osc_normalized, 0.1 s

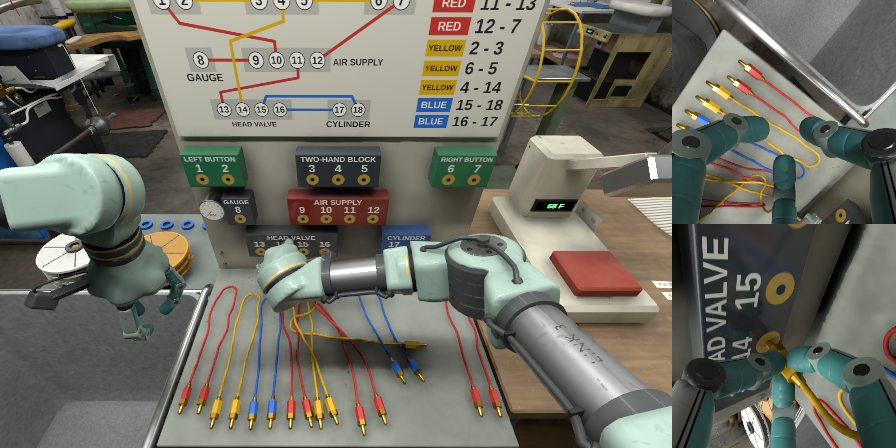R 620 124 989, 77 20 -61, -64 28 -72, 7, tips 0 -8 144, 11 5 145, -13 7 146. L 402 287 1099, 5 13 -99, 34 93 14, 27, tips 0 22 146, 19 -10 146, -19 -10 146. Base. Head 0 40. Camera 110 2 1531, 76 0 -65, 0 -100 0

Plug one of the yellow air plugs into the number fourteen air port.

[0.000, 0.000, 0.000, 0.000, 0.000, 0.000, 0.94, 0.000, 0.000, 0.000, 0.000, 0.000, 0.000, 0.000, 0.000, 0.000, 0.000, 0.000, 0.000, 0.000, 0.000, 0.000, 0.62, 0.000, 0.000, 0.000, 0.000, 0.000, 0.000, 0.000, 0.000, 0.000, 0.000, 0.000, 0.000, 0.000, 0.000]
